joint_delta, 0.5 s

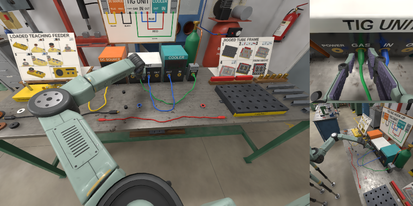R joints -36 102 91 92 111 57 -51, 932 -136 83, 68 -17 -71, -24 -97 0, 30. Torso joints 618. Base. Camera 234 -24 501, 68 -21 -70, -30 -95 0

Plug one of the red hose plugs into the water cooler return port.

R438525429596420505561500
